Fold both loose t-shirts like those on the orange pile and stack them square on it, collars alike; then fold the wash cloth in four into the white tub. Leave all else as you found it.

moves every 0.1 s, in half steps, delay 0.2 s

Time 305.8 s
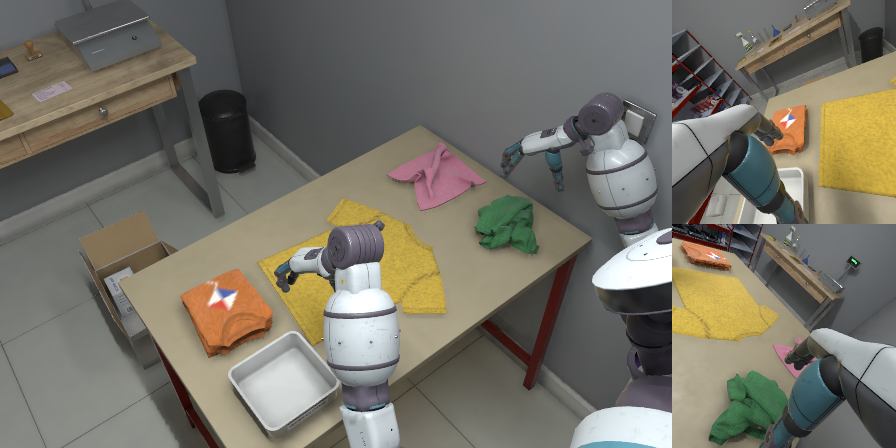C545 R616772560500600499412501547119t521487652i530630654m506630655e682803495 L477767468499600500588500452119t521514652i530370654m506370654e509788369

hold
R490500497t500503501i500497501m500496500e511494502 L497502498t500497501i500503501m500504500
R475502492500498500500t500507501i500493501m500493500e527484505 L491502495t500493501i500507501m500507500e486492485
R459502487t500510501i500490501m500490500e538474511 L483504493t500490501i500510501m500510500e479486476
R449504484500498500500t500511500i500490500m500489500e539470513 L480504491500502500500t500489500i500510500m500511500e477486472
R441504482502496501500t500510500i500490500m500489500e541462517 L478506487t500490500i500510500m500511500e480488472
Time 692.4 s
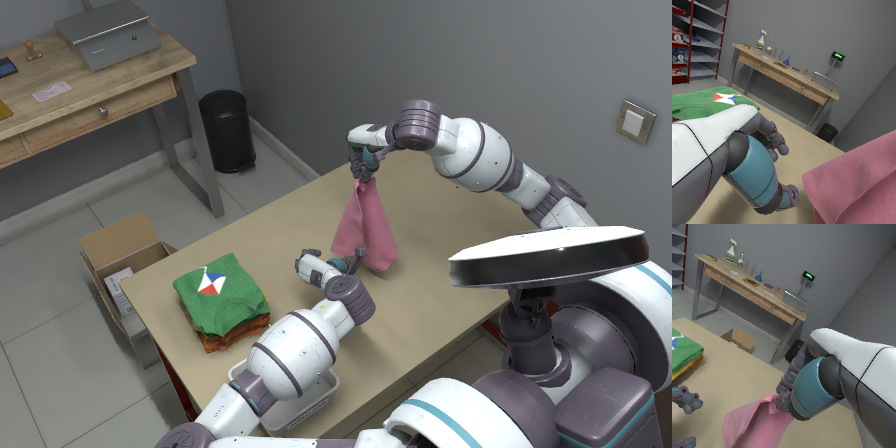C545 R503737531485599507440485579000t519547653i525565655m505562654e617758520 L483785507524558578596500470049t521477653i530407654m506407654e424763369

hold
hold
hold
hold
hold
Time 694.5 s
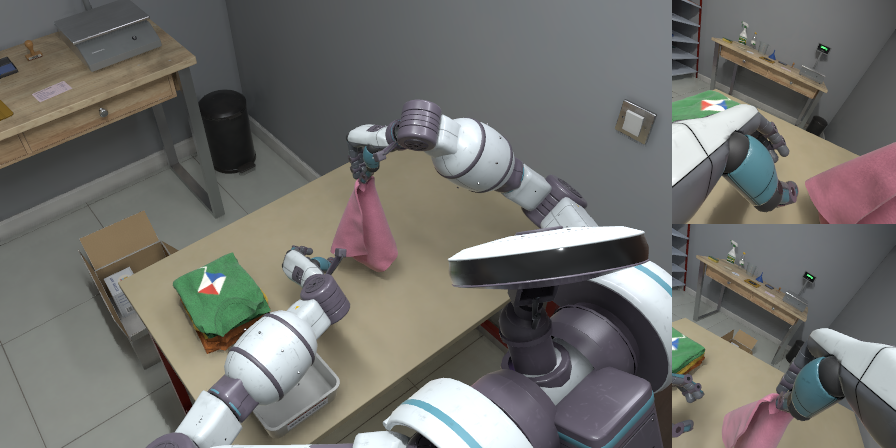C545 R503737530485599507439485578000t519547653i525565655m505562654e617758520 L474783508536560571589500454041t522472653i530411654m506410654e418754358

R500502493 L454490508496532502500t500501500e480440474
R500502493 L457490510496532502500e483436485
R500498493499498502500 L460488513497532501500e485428498
R500500493499496502500 L468492516496532502500e487422511
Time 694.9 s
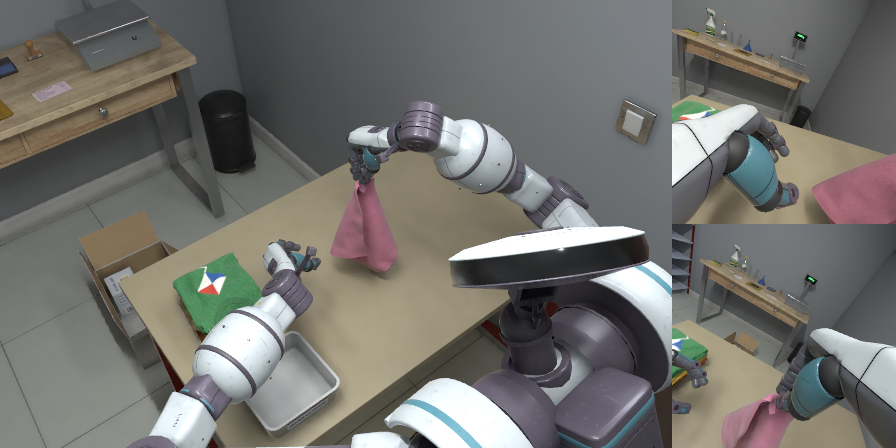C545 R502737529483598507438484577000t519547653i525565655m505562654e618758520 L466782509549563560577501436044t521475653i530410655m506409655e414741353

R498500492499496502500 L473490519498532503500e489410526
R499500490500496500500 L478488522498530503500
R499500490500496500500 L483492520499524502500
R500498493500496500500 L487492518499518502500
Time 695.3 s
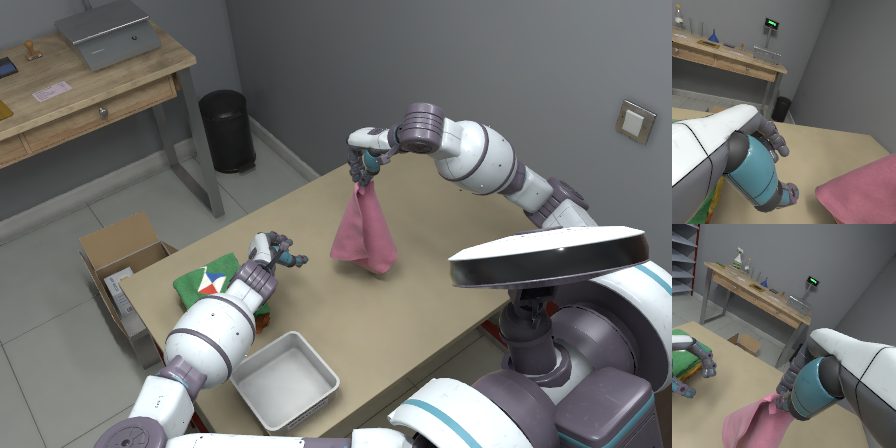C545 R502737527482598506437484576000t519547653i525565655m505562654e618759520 L460781512560566546560500420044t521475653i530410655m506409655e412724358

R500500493499496502500 L487498513499516502500e505450531
R499500490501496503500 L488496516499516502500e505486524
R498500487502494501500 L488498521499520502500e504538514
R496500484502494501500 L489498523499524502500e505570519
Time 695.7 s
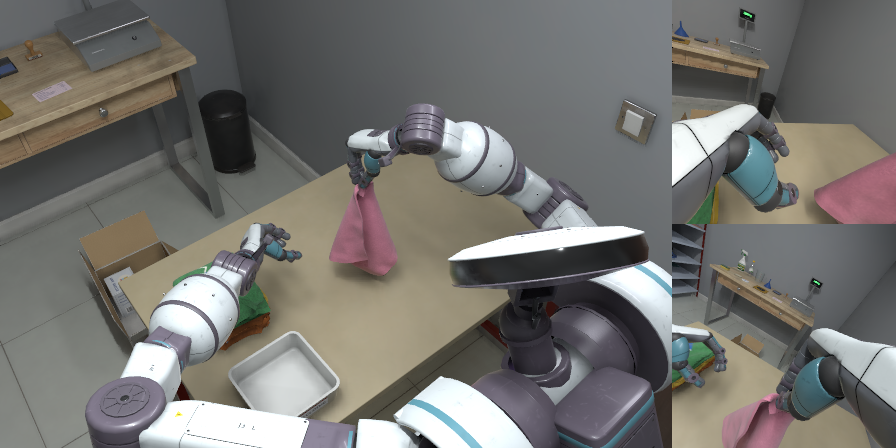C545 R502737526481598505434484574000t519547653i525565655m505562654e619760519 L458780515565567536549500413044t521475653i530410655m506409655e412714364

R494500483502494501500 L489498523499528502500
R495500481500494500500 L491496527501530503500
R496498479500494500500 L494494529501532503500
R497500477501492503500 L498498527501532503500
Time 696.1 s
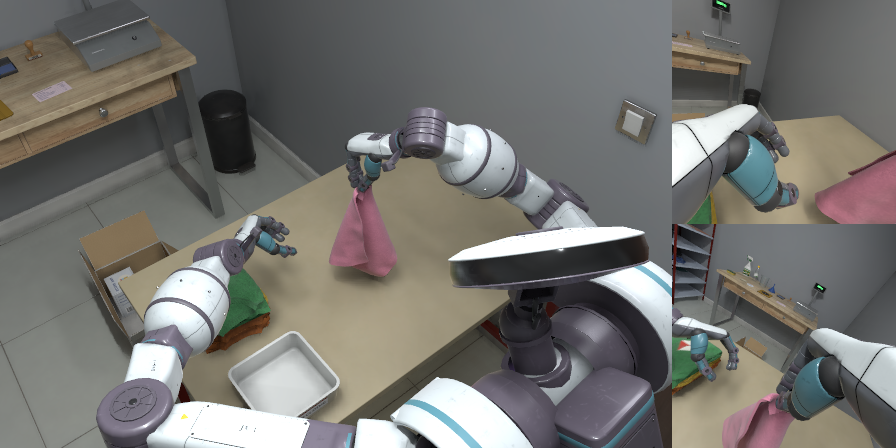C545 R501737522481598506432482571000t519547653i525565655m505562654e618760519 L456779519570568523532500405044t521475653i530410655m506409655e414728369

R496500479501492503500 L502498524501530503500
R498500480502494501500 L505498524499530502500
R495500481502494501500 L507494523499530502500e526508566
R497500482500494500500 L509496519499532502500e529502566
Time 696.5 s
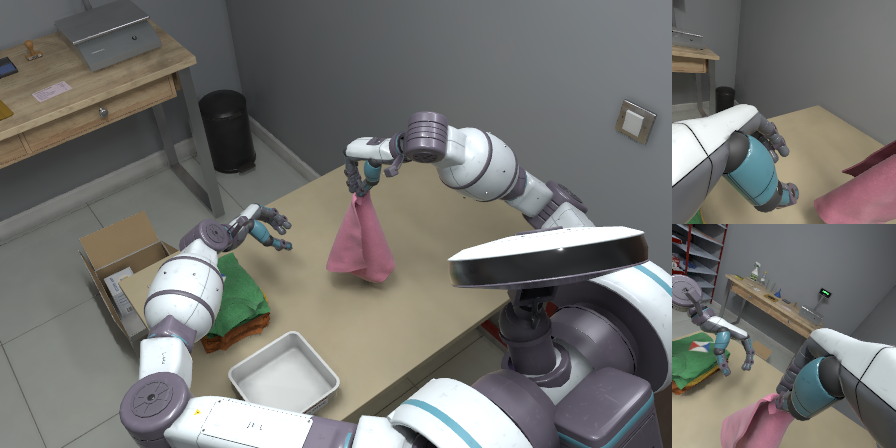C545 R500737518479598506428481567000t519547653i525565655m505562654e617761519 L456778524572569507510501400044t521475653i530410655m506409655e419736381

R498500483499494502500 L518494517502532501500
R500500484499494502500 L528496516500532500500
R499502486501494503500 L537496517499530502500
R497500485502494501500 L542494520499530502500
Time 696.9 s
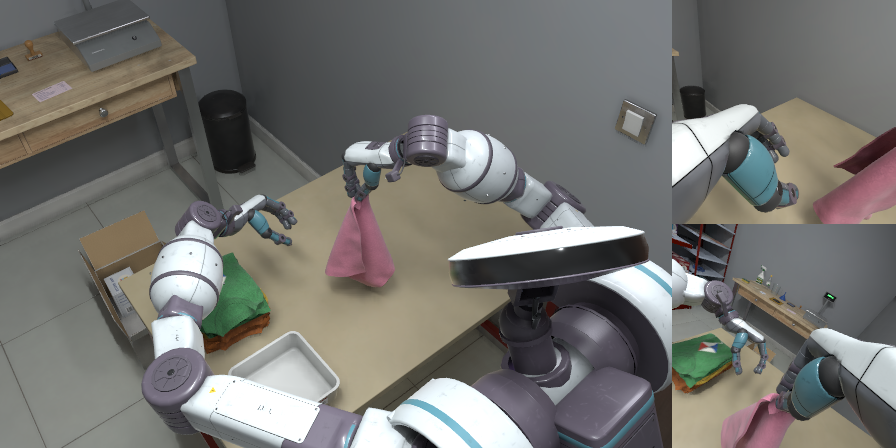C545 R499737513478597505425480564000t519547653i525565655m505562654e617762518 L459777527571569489484501401044t521475653i530410655m506409655e426737395

R497500485500494500500 L549494519500532500500
R497498485500494500500 L556492519500532500500e547490574
R498500487 L561494519499530502500e547484570
R500500488501496503500 L562492518499528502500
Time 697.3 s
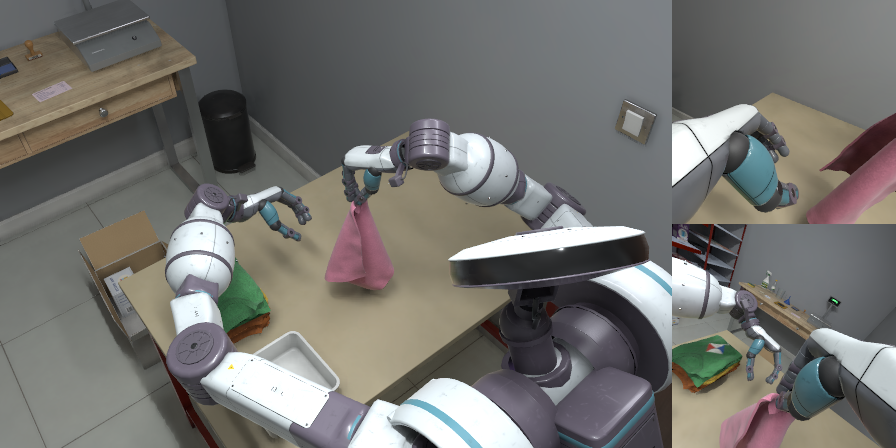C545 R499737511478597505423479561000t519547653i525565655m505562654e617762518 L467776530568569475465501406044t521475653i530410655m506409655e434737410

R500500488501494503500 L557494513500524500500
R501500491 L554496511500522500500
R498500492500496500500 L548496510500520500500
R500500493 L542496508500516500500
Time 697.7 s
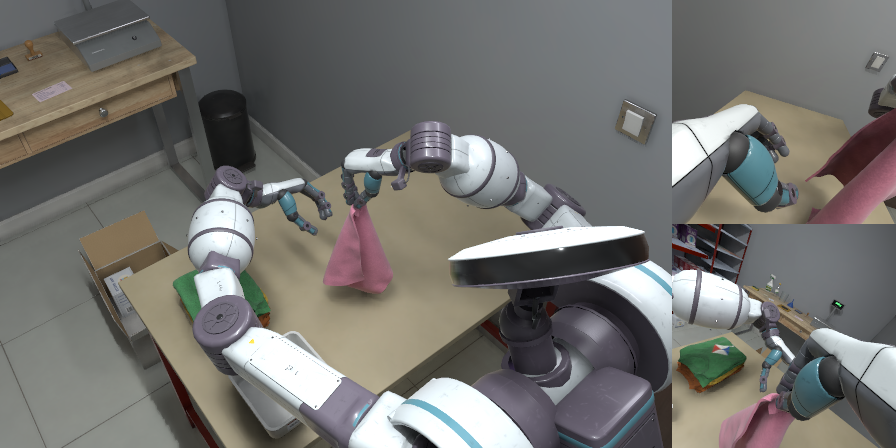C545 R499737508476597505421478558000t519547653i525565655m505562654e617763518 L479775532562570463448501415044t521475653i530410655m506409655e443735421

L526498506500510500500
hold
hold
R498500499
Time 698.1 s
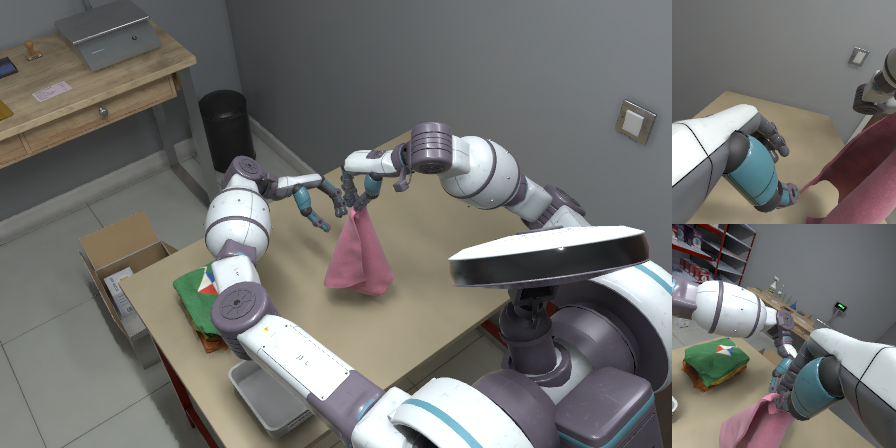C545 R499737507476597504421478557000t519547653i525565655m505562654e617763518 L487774534558570457440501420044t521475653i530410655m506409655e449735426

hold
hold
hold
hold
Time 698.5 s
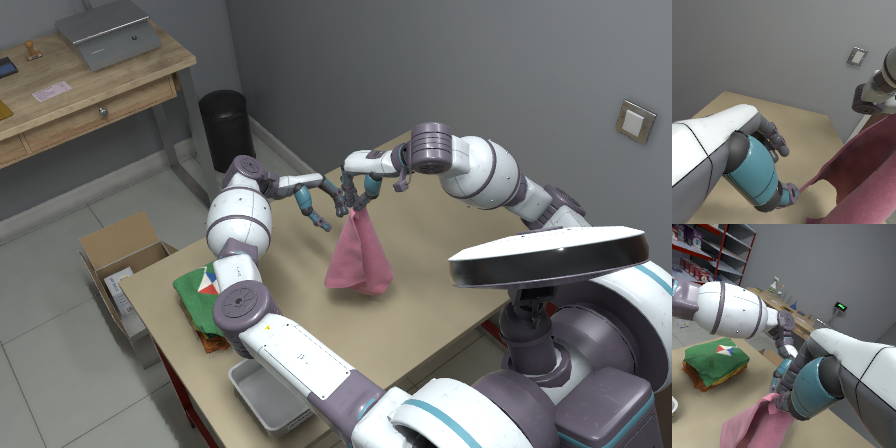C545 R498737507476597504421478557000t519547653i525565655m505562654e617763518 L486774533558570457440501420044t521475653i530410655m506409655e448735426

hold
hold
hold
hold
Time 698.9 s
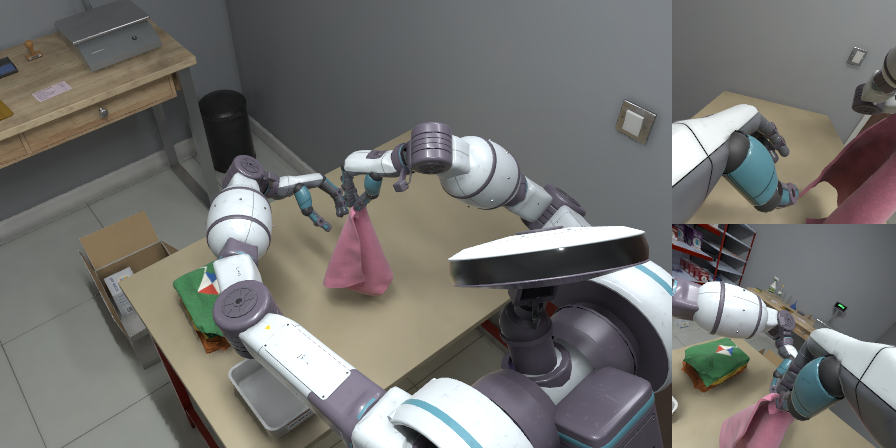C545 R499737507476597504421478557000t519547653i525565655m505562654e617763518 L486774533558570457440501420044t521475653i530410655m506409655e448735426

hold
hold
hold
hold
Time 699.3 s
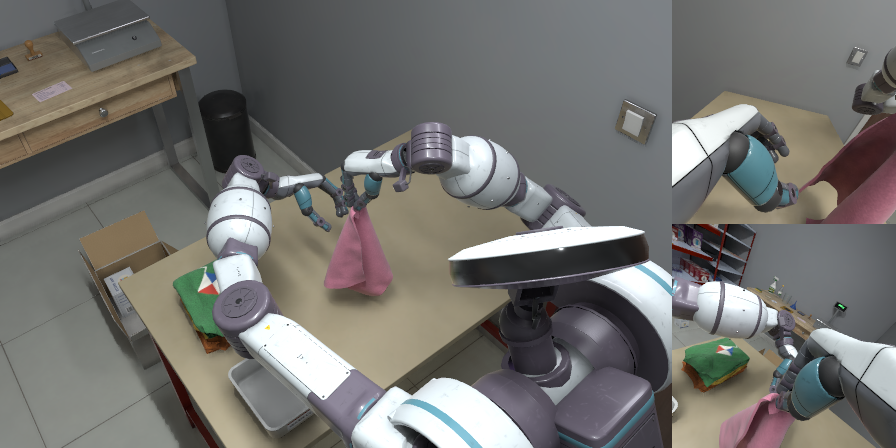C545 R499737507476597504421478557000t520547653i525565655m505562654e617763518 L486774533558570457440501420044t521475653i530410655m506409655e448735426

hold
hold
hold
hold
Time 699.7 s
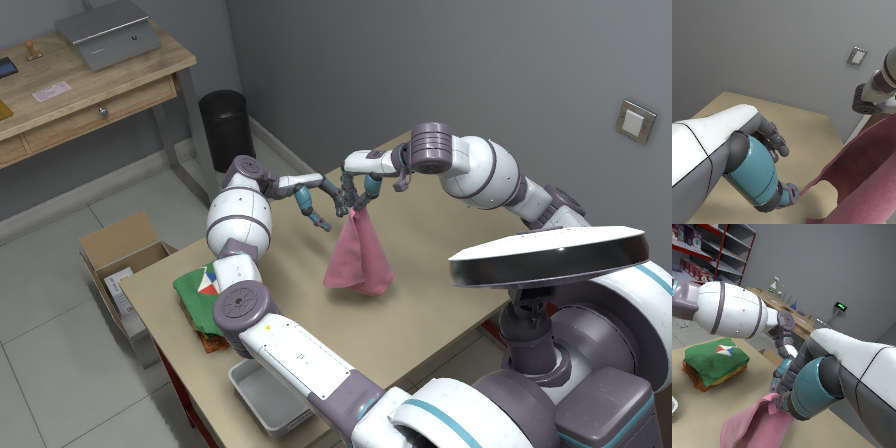C545 R498737507476597504421478557000t520547653i525565655m505562654e617763518 L486774533558570457440501420044t521475653i530410655m506409655e448735426

hold
hold
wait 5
L506506494500498500500
L510512487500494500500
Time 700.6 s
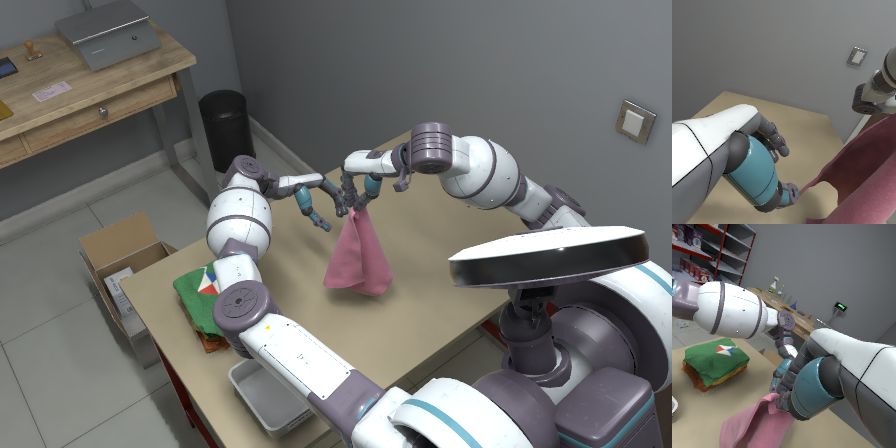C545 R498737507476597504421478557000t520547653i525565655m505562654e617763518 L486774533558570457440501420044t521475653i530410655m506409655e448735426

L513520482500490500500e463510460
L517520480500488500500
L518522481500486500500
L518524481500486500500
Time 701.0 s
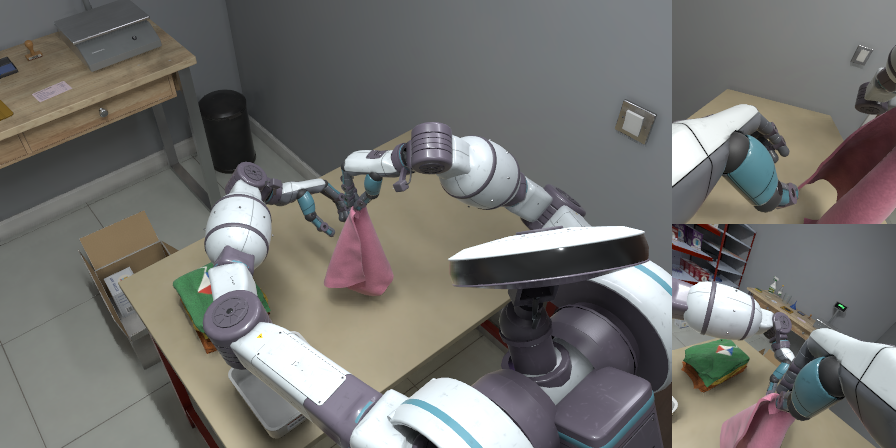C545 R498737507476597504421478557000t520547653i525565655m505562654e617763518 L489778530560570460445500417044t521475653i530410655m506409655e442737419

L518526481500488500500
L520526482501492498500
L523526485
L521526487500498500500
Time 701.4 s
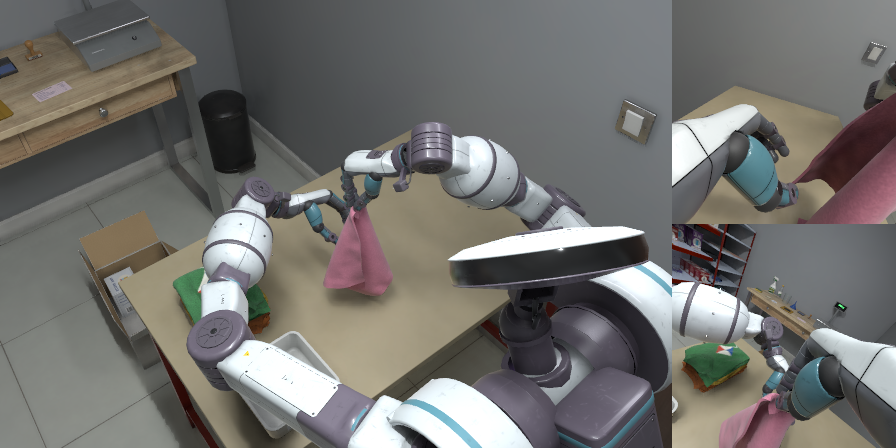C545 R499737507476597504421478557000t520547653i525565655m505562654e617763518 L493783526563570465451500413044t521475653i530410655m506409655e437741411

L523528488
L525526489
L522522490
L518518492e499504495
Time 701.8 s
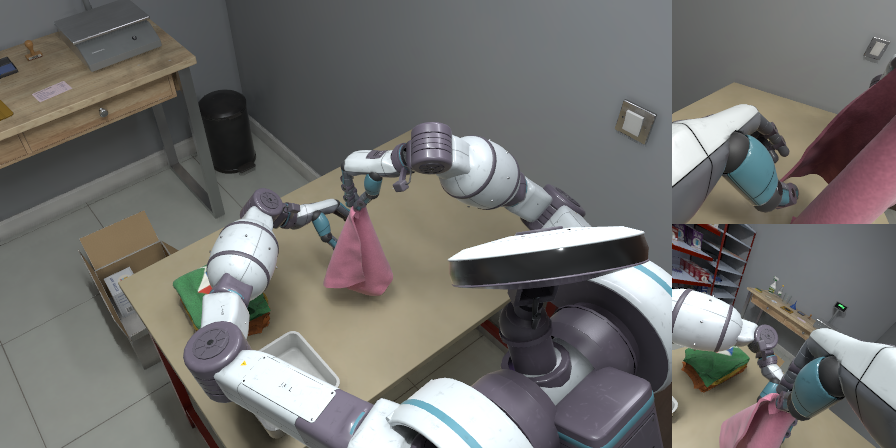C545 R499737507476597504421478557000t520547653i525565655m505562654e617763518 L498789524563570466452500412044t521475653i530410655m506409655e436745409

hold
L504504498
R500500500
hold
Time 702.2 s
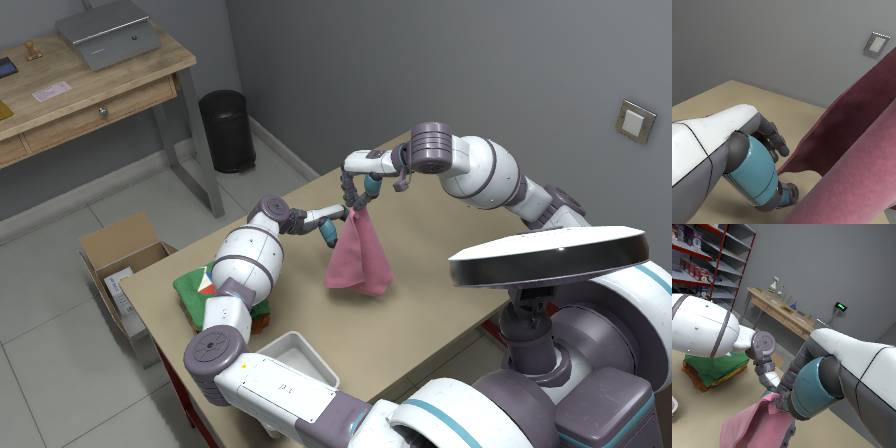C545 R499737507476597504421478557000t520547653i525565655m505562654e617763518 L500791523563570466452500412044t521475653i530410655m506409655e436745408

hold
hold
hold
hold
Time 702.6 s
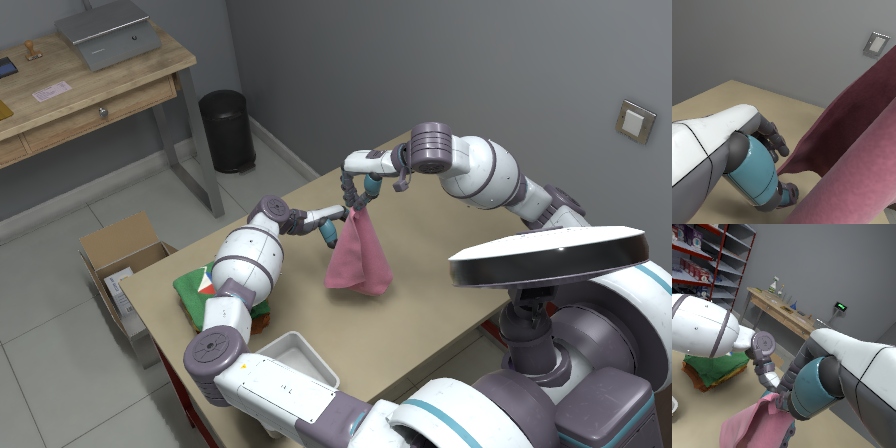C545 R498737507476597504421478557000t520547653i525565655m505562654e617763518 L501791523563570466452500412044t521475653i530410655m506409655e436746408

Lt500499500i500501500m500501500
Lt500496500i500504500m500504500
Lt500494500i500506500m500505500
Li500506500m500505500
Lt500495500i500506500m500505500
Lt500496500i500506500m500505500
Lt500496500i500506500m500506500
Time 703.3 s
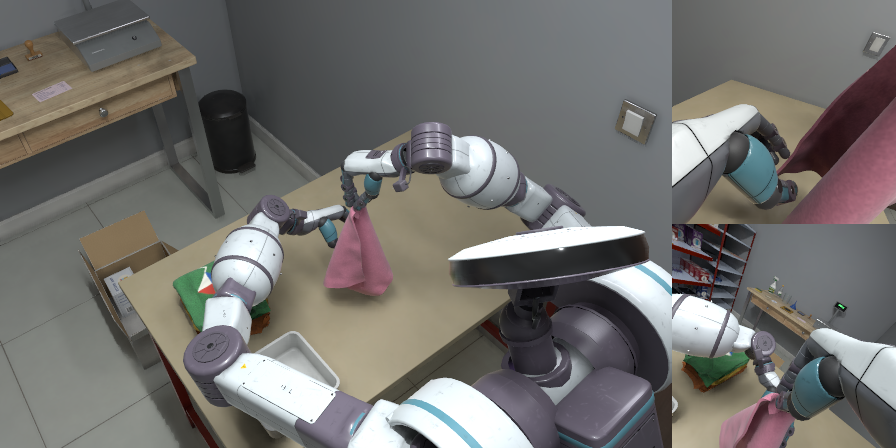C545 R498737507476597504421478557000t520547653i525565655m505562654e617763518 L501791523563570466452500412032t521468653i530417655m506416655e436746408

Lt500496500i500506500m500506500
Lt500496500i500506500m500506500
Lt500495500i500506500m500506500
Lt500495500i500506500m500506500
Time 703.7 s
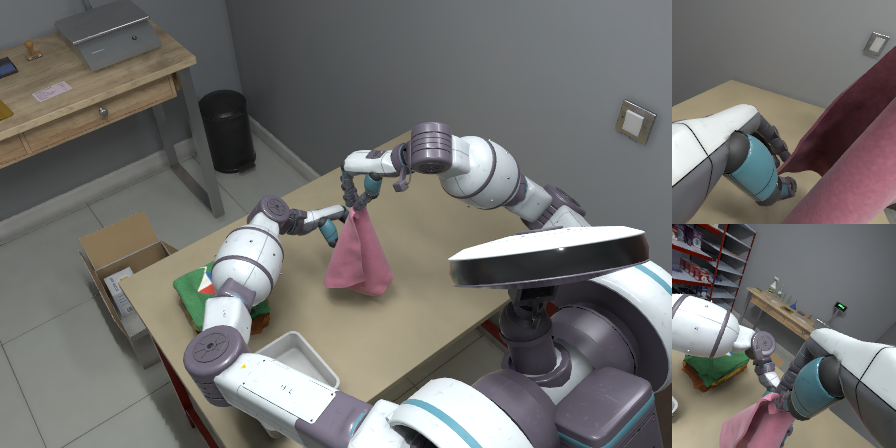C545 R498737507476597504421478557000t520547653i525565655m505562654e617763518 L501791523563570466452500412021t522464653i530423655m506422655e436746408

Lt500495500i500506500m500506500
Lt500495500i500506500m500506500
Lt500495500i500507500m500506500
Lt500495500i500507500m500506500
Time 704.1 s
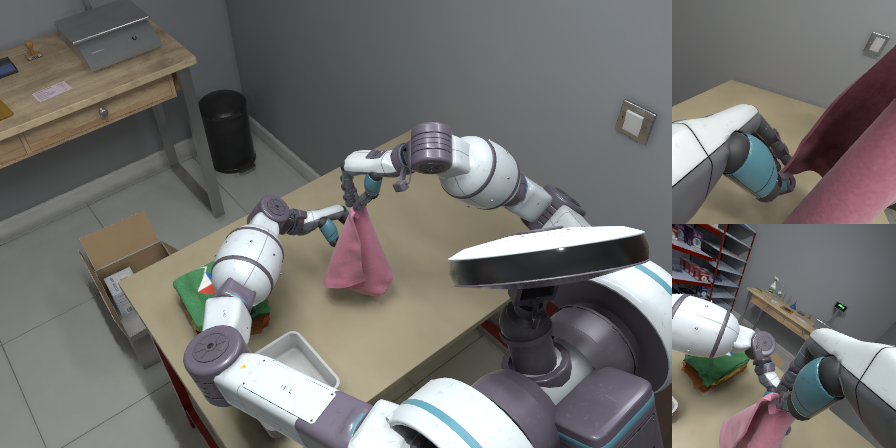C545 R498737507476597504421478557000t520547653i525565655m505562654e617763518 L501791523563570466452500412008t522459653i530430655m506429655e436746408

Lt499494500i500507499m500506500
Lt500493499m500506499
Lt500496499m500502499
Lt501489497i499509497m500504498
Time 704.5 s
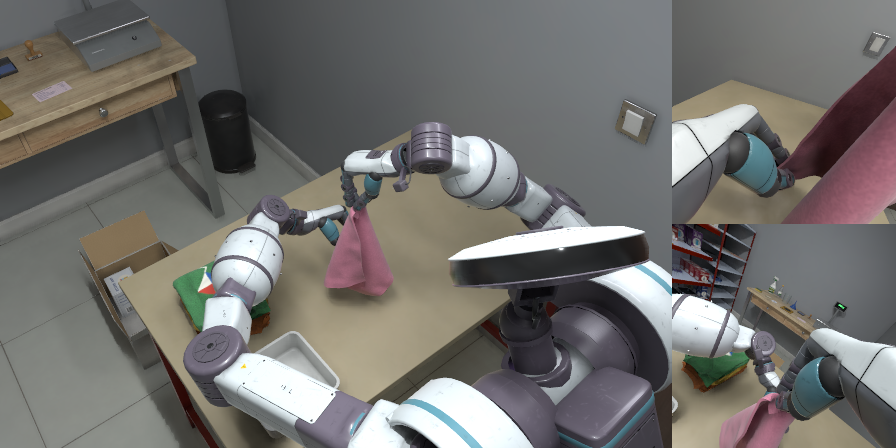C545 R498737507476597504421478557000t520547653i525565655m505562654e617763518 L501791523563570466452500412000t522456654i530435656m506436655e436746408

Lt501482494i499514495m501505497
Lt502478493i499516494m501507497
Lt502478492m501506497
hold
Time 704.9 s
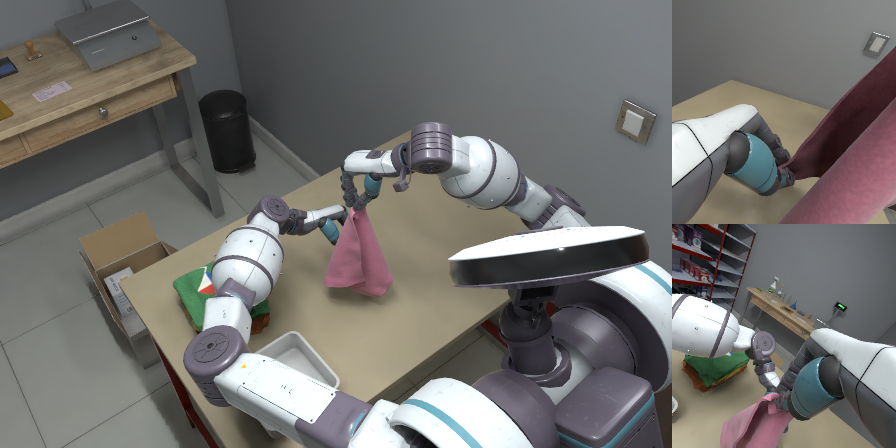C545 R498737507476597504421478557000t520547653i525565655m505562654e617763518 L501791523563570466452500412000t522455654i530436655m506438654e436746408

Li498515494
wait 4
R503502502 L498496508501500503500
R505504503501500498500 L493494517503502506500
R509506505 L490490524507502509500
R510508506 L489488526506502510500
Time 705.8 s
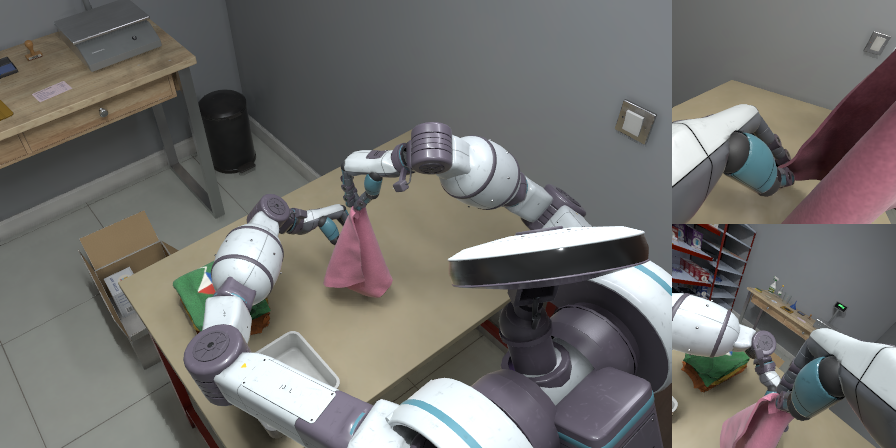C545 R499737507477597505421478557000t520547653i525565655m505562654e618763518 L500790524561571466452500412000t522455654i530436655m506439654e436745409

R512510507 L487484527506502513500
R512510507499500497500 L486484531508504514500
R514512508 L486482531510504515500
R515512511501500498500 L488480532509504517500e513464526
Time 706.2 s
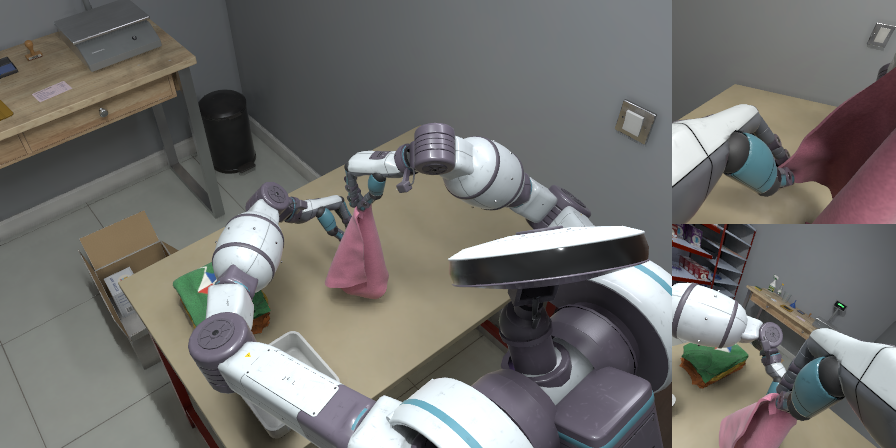C545 R502739509478597505420479557000t520547653i525565655m505562654e621764517 L497788531554579469449501414000t522455654i530436655m506439654e439741414

R517512510501500498500 L486478531509502517500e510462527
R517512510 L489478531510504515500e512466523
R519514511499500497500 L489478531510504515500
R521514512500500496500 L489474531510504518500
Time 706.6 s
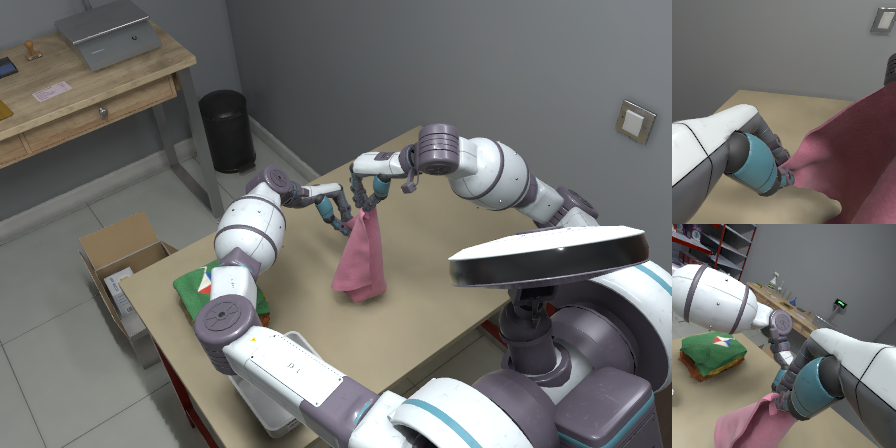C545 R505742511479598505420480557000t520547653i525565655m505562654e626764517 L494784537545585473447501415000t522455654i530436655m506439654e441734419

R522514510500500496500 L492472530512506519500
R522516510500500496500 L490472529512506519500
R523516511500502496500 L490470529512506519500
R524516514500502496500 L491470527512506519500
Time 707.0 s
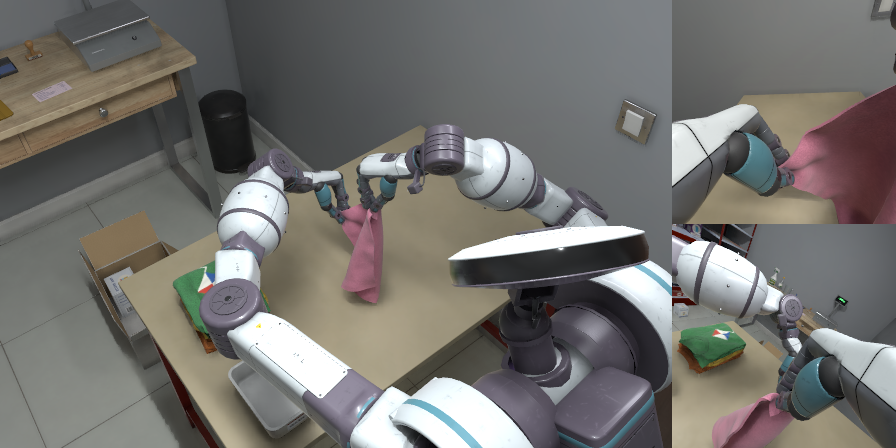C545 R510745514482598505420482557000t520547653i525565655m505562654e631764516 L491778544532593479444501417000t522455654i530436655m506439654e444728424

R524514514500500496500 L495468525512506519500
R524516514 L495466520512506519500
R522516513500500496500 L498464520512504519500
R520516514500498496500 L497464517515504518500e497460501
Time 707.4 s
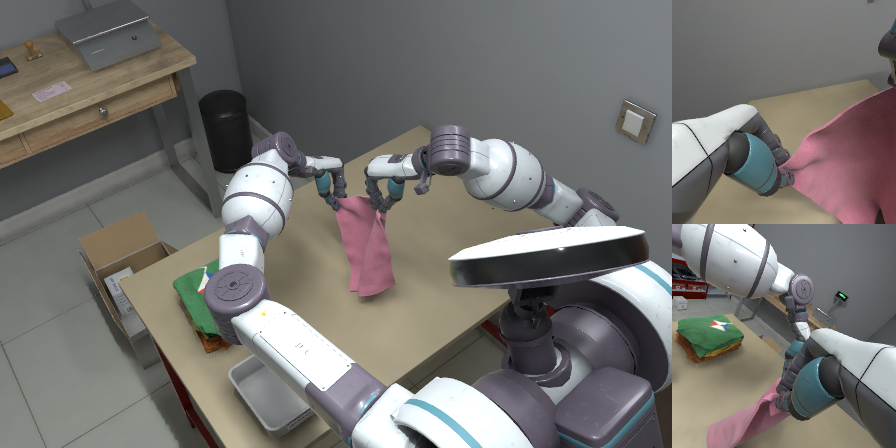C545 R515749517485599505420484557000t520547653i525565655m505562654e638764514 L489772550518597487440500420000t522455654i530436655m506439654e446721426

R520516514500498496500 L499464513515504518500
R521516515502498497500 L497464512516504521500
R520514514502498497500 L503462511516504521500
R521514515502496497500 L501460510515502518500
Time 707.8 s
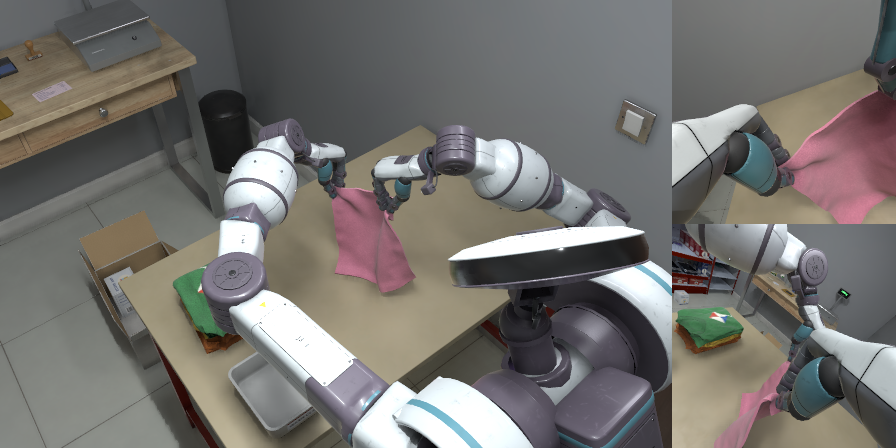C545 R519752519487599506419486556000t520547653i525565655m505562654e643764513 L488765553506600496438500422000t522454654i530436655m506439654e446713426

R518514513 L500462507513502517500
R516512512501498498500 L500466504511504516500
R513510510499498497500 L501472503511504513500
R511508509499498497500 L501478503510502511500e495474492
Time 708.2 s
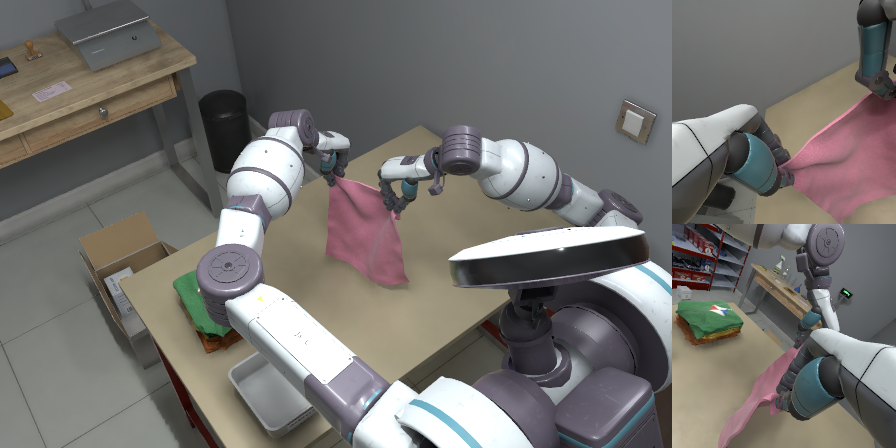C545 R523755522489599507417487554000t520547653i525565655m505562654e649763511 L488757555493600506436500423000t522454654i530436655m506439654e445707425

L502488501
R502502501
L500500500500500500500
hold
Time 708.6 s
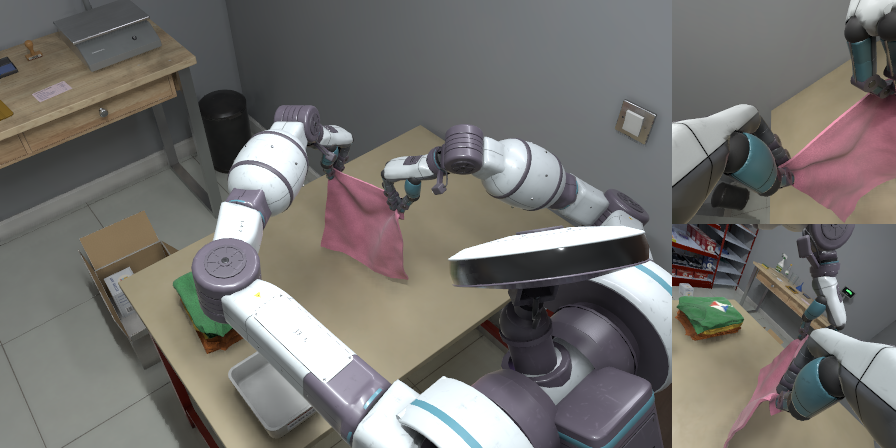C545 R524756523490599506417488554000t520547653i525565655m505562654e651763511 L488755555489599510436501424000t522454654i530436655m506439654e444703423

hold
hold
hold
hold
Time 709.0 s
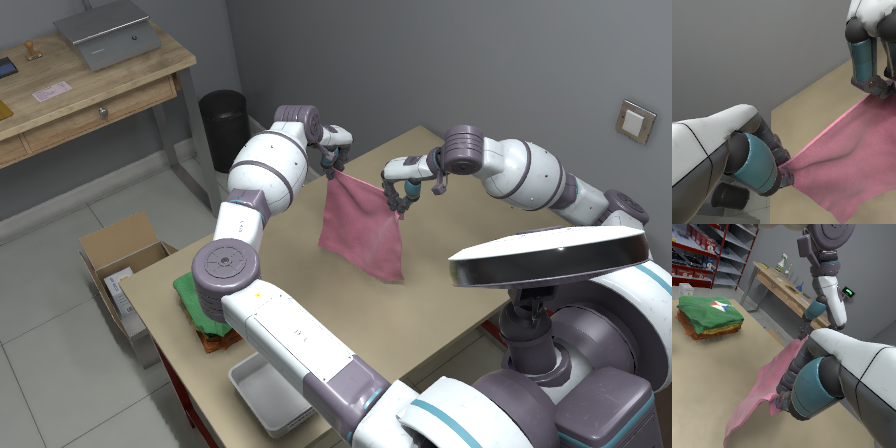C545 R524756523490599506417488554000t520547653i525565655m505562654e651763511 L487755556489599510436501424000t522454654i530436655m506439654e444703423

hold
hold
hold
hold
